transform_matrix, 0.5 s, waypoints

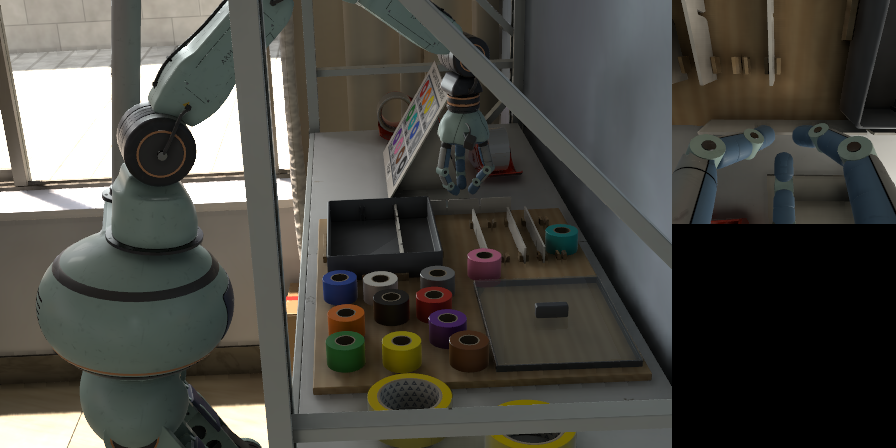R 530 69 71, 0 0 -100, -76 64 0, 20, tips 0 -18 146, 15 9 147, -16 9 147. Base. Camera -1 -1599 736, 15 91 -39, 98 -19 -5
matrix: -0.645 -0.764 -0.001 0.530 -0.764 0.645 0.003 0.069 -0.002 0.002 -1.000 0.071; gripper: 0.020; thumb: 0.000 -0.018 0.146; index: 0.015 0.009 0.147; middle: -0.016 0.009 0.147
base: 0.000 0.000 0.000

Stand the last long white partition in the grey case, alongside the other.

matrix: -0.645 -0.764 0.000 0.530 -0.764 0.645 0.003 0.068 -0.002 0.001 -1.000 0.042; middle: -0.016 0.010 0.147
